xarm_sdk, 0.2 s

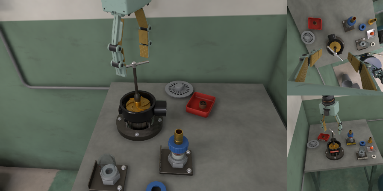R 829 590 1072, 0 0 -100, -46 -89 0, 116. Camera 941 -37 1426, -11 78 -61, 99 9 -6
arm.set_servo_cartesian([829.5, 590.3, 1072.4, 180.0, -0.2, -27.1])
arm.set_gripper_position(562)

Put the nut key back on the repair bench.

arm.set_servo_cartesian([829.5, 590.7, 1072.4, 179.2, -1.9, -31.1])
